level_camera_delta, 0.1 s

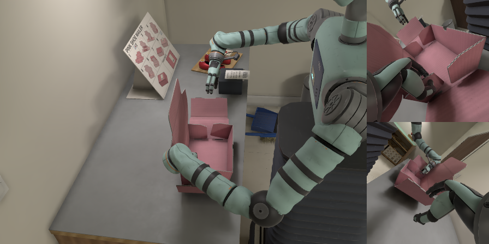R 57 795 1144, -12 95 -29, -36 -31 -88, 58, tips 13 4 104, 18 75 105, 4 75 105. L -30 885 772, 14 99 -2, -9 0 -100, 0, tips 16 -30 91, 16 -42 92, 6 -38 50. Base. Camera 937, -5 64 76, 100 8 0

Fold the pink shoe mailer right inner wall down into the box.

R500520496496500501499t500500500i500500500m500500500 L500506500500500498501t502480487i504517485m500500503 B500500500
